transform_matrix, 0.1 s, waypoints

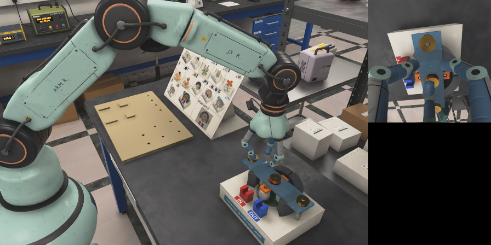R 443 -396 168, 0 1 -100, 60 -80 0, 38, tips 0 -27 147, 23 13 147, -23 13 147. Base. Camera -112 -650 691, 58 58 -58, 70 -72 -3
matrix: 0.798 0.602 0.005 0.443 0.602 -0.798 0.006 -0.396 0.007 -0.002 -1.000 0.168; gripper: 0.038; thumb: 0.000 -0.027 0.147; index: 0.023 0.013 0.147; middle: -0.023 0.013 0.147
base: 0.000 0.000 0.000

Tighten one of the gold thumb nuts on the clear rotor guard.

matrix: 0.582 0.813 -0.006 0.428 0.813 -0.582 0.000 -0.445 -0.003 -0.005 -1.000 0.172; middle: -0.024 0.013 0.147
